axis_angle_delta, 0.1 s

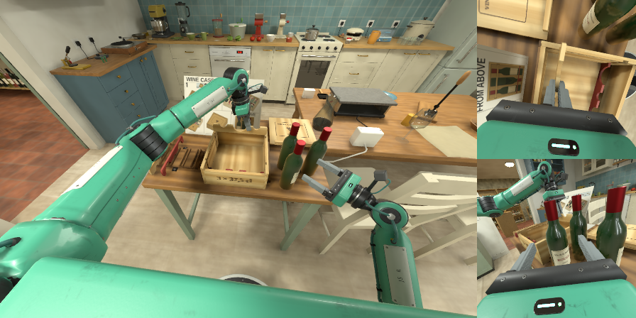R 501 -203 156, 64 76 -1, 76 -64 0, 88. L 727 31 154, 1 -27 -96, -100 -1 0, 7. Base. Head 7 46. Camera 135 8 566, 69 8 -72, 11 -99 0

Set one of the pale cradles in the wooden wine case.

right position: 0.0 0.0 0.0
left position: 0.0 0.0 -0.1; gripper: 0.0
